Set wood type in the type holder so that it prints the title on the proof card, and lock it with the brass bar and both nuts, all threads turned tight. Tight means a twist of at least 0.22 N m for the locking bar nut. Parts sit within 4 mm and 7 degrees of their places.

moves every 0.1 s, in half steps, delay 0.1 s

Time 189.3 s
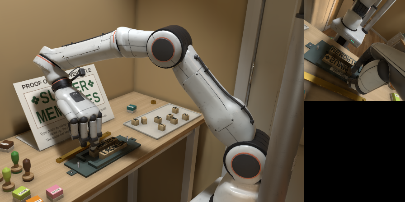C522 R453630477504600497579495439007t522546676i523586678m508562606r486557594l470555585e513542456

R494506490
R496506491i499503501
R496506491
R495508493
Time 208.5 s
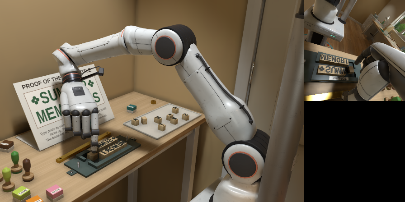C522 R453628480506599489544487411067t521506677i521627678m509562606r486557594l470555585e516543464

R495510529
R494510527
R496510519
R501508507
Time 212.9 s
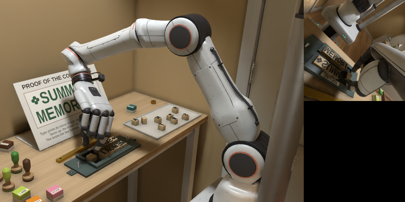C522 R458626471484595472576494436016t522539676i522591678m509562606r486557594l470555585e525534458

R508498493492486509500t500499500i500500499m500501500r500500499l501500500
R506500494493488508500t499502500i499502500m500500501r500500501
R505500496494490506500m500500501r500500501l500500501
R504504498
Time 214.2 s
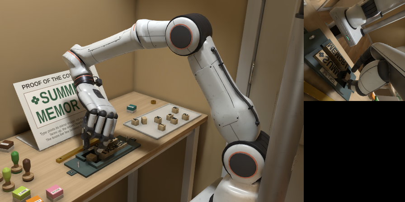C522 R459627469481591464584496446013t521542676i523590678m508562606r486557594l470556585e525533458

R503504499
R503508499
R503512499
R503514499m499500500
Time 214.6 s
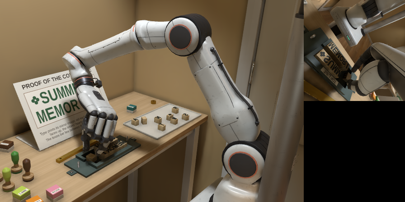C522 R459629469481591464584496446013t521542676i523590678m508562606r486557594l470556585e525534458

R503514499
R503514499
R503512499i500501500
R503508502
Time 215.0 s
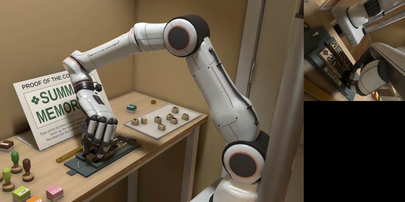C522 R459633469481591464584496446013t521542676i523590678m508562606r486557594l470556585e524535458

R503504502m499500499
Ri500501500
Rt501500500i501501500m498500500
Rt501502500i501500500m499499500
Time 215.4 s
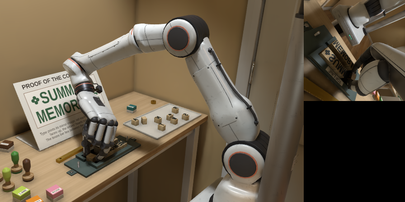C522 R460634469481591464584496446013t521542676i524590678m507563606r486557594l470556585e524535459

Rt501504500i501498500
hold
Rt500499500i499502500
Rt500502499i499499499m500500499r500500499l501500499
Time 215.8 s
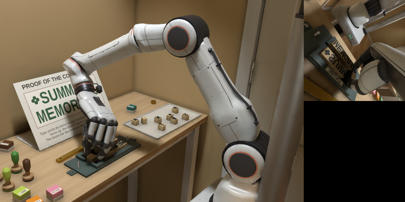C522 R459634469481591464584496446010t521544676i525590678m506562606r486557594l470556585e524535459

Rt500506498i499496498m501500496r500500496l501500496
Rt501508498i500494498m501499495
Rt500505499i499496499m501500495r500500496l501501496
Rt501502500i499499500m501500495r500500496l501501496
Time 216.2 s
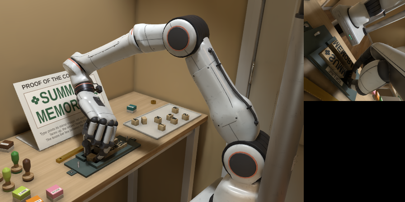C522 R459634469481591464584496446008t521546676i524589677m508561601r486557590l470556581e524535459

Rt500501500m501500496r500500496
Rm501500496r500501496l500501497
Ri499498500m501501496
R503494499r499502498
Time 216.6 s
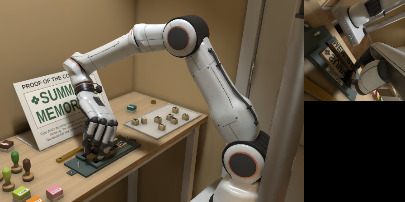C522 R459634469481591464584496446010t521545676i523590677m509562597r486557585l470557577e524535459

R503490499t500502500m500500499
R503484499t500503499i500497499
R503480499
R500480500505500499500i500497499
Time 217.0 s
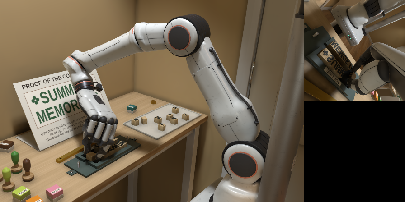C522 R460631469481591464584496446010t521545676i522589678m509562595r486559584l470558576e525534458

R498484499513500494500t499503500
R496490495526500487500
R494496494536502481500
R493496492541502477500t500505499i500496499
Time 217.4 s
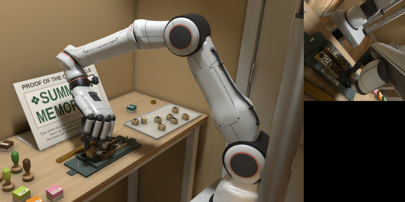C522 R459629470489598481583498445010t520545677i522589677m509562595r486559584l470558576e524533454

R491498492546502476500t500504499i500497499
R491500492546502476500
R491500492546504476500t500503499
R491502495546504476500t501504499i501496499
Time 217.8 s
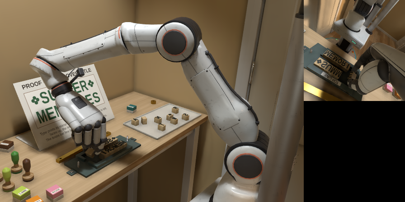C522 R457629470509598516582502443009t520545676i522589677m509562595r486559584l470558576e516537447

R491504495544504475500t500504499
R492504493545504473500i501495499m500500499r500501499l500500499
R493506496544504475500t500506499i500494499m500501498r500501498l500501498
R495506497537504480500t501507498m500501497r500501497l500501497
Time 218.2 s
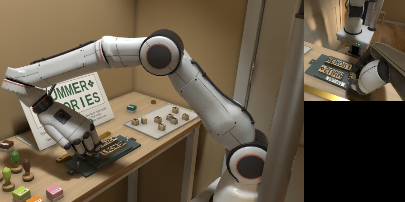C522 R456629471528584547581506442009t520545676i522589677m509563594r486559583l469558576e506545442

R497506498528504484500t501508498i501493498m500501496r500501497
R500504500518502489500t501509498i501492498r500502497
R502504501507500495500t501508498l500501499
Rt501505499i501495499m500500499
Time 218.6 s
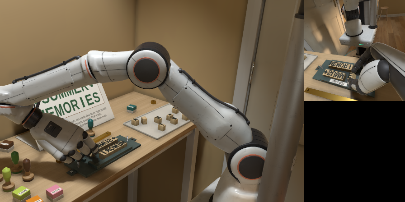C522 R455630471536573558581507442009t520546676i522588678m509564590r486561580l469559573e500551440

Rt500502499i500497499m500500501r500500501l501500500
Rm500499503r500499502l501499502
Ri500497499m500499504r500499503l501498503
Rt500504499r500499503
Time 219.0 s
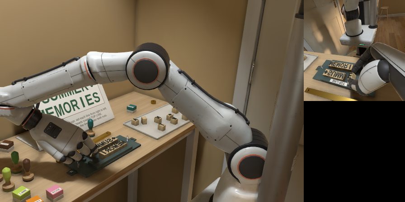C522 R455630471536573558581507442010t520545676i522589677m509563592r486560581l469559574e500551440

R503498499
R505500499
R505504499
R503506499
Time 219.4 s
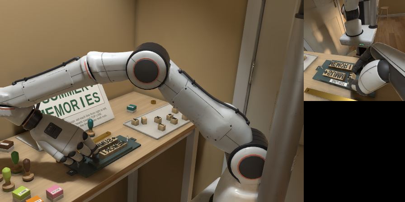C522 R456631471536573558581507442009t519545676i522589677m509562593r486560584l469558576e500551440

R503508499
R502506501
R501504503
R501504503t500502500i500498500m500500501l501500501
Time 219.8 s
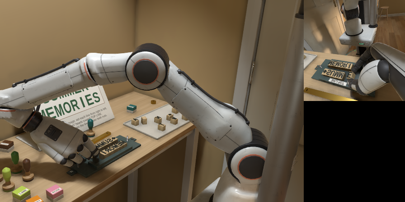C522 R455632471536573558581507442009t520546676i522589677m509562593r486560584l469558576e500551440

Rt499500500i500499500l500500501
Rt499498500i500502500m500500499l500500499
Rt499496500i500503500m500500499l500500499
Rt499495500i500503500
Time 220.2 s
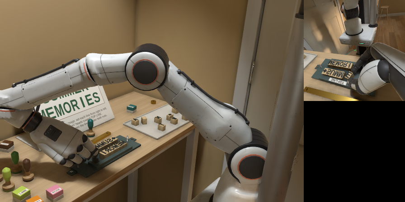C522 R455632471535573558581507442008t521547675i522589677m509562593r486560584l469558576e500551440

Rt498495501
hold
Rt498496501
Rt497495501
hold
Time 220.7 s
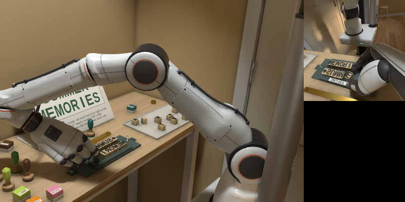C522 R455632471536573558581507442011t522545676i522591677m509562593r486560584l469558576e500551440

Rt496495501
Rt496495501
hold
Rt496495500
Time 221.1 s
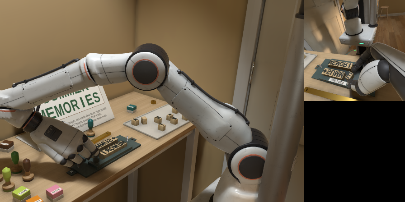C522 R455632471536573558581507442013t521543676i522591677m509562593r486560584l469558576e500551440

R501500503t495495500
R501496507
R501496510
R502496513
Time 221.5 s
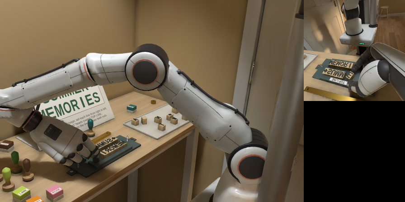C522 R455632472536573558581507442017t517539676i522591677m509562593r486560584l469558576e500552440

R502498513t502500500m500500503r500499503l500500502
R502498513t503501500i499501500r500498504
Rt503501500r500500503l500500502
R504498505t502501500m500500503r500500502l501500502
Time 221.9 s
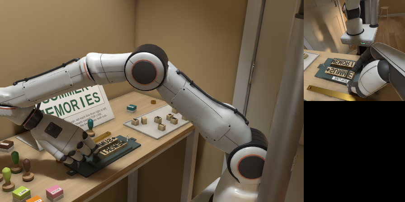C522 R455632474536573558581507441017t519539676i522592677m510562595r486558587l469558577e500552441

R504496500
R505492499t501501500i500501501m499500503l501499501
R506488494l500499501
R507484492
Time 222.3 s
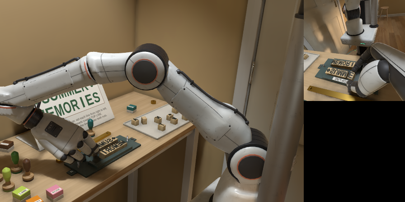C522 R455630474536573558581507442016t520540676i521593678m509562598r486558588l469557579e500551441

R506480494496500502500m500500501
R505476499489500507500m500500501r500500501l501500501
R504476500489500507500t501494500i500505499m500500503r500499502l501500502
R503478502495500504500t501492501i500507500m500500503r500500503l501500502
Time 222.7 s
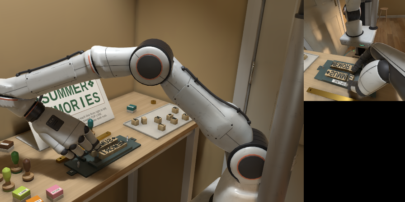C522 R456626473533578554581507441018t521539676i522594678m509561600r486558589l470556580e503547441

R508482507499500502500m500500503r500500503l500500502
R515482518499500502500t500496500m500500503r500500503l500500502
R529486537496502502500m500500503l500500502
R547494559495502501500m500501503r500499502
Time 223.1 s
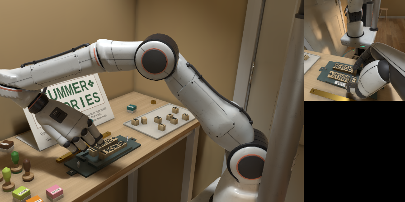C522 R457623476531579553581507441028t521532677i522601678m509561603r486558593l469556583e505545442

R559498578492502502500l501499501
R567496589490504501500
R571496593491504504500
R572496592491502504500
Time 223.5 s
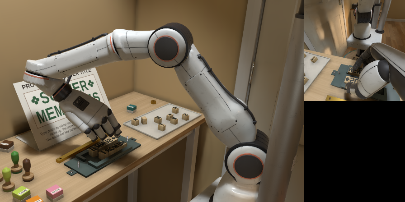C522 R472623495531583546579505439029t521532676i522601678m509562605r486557594l470555584e516537451

R574496593492504502500
R569496592492504502500
R571496593492504502500
R572498592492502502500
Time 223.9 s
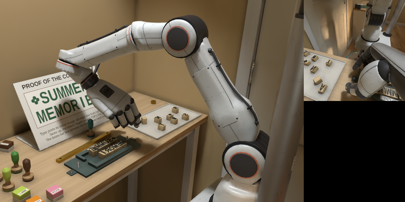C522 R488622515529587539577502437029t521532676i522601678m509562605r486557594l470555584e525534458

R573498594492502502500
R569496592494504503500
R570496595494504503500
R573498594492504502500
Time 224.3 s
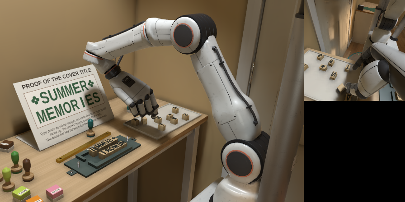C522 R503623535528591532576500435029t521532676i522601678m509562605r486557594l470555584e530535467

R573498594494502503500
R571498593494502503500
R571496593494502503500
R569498592494504503500
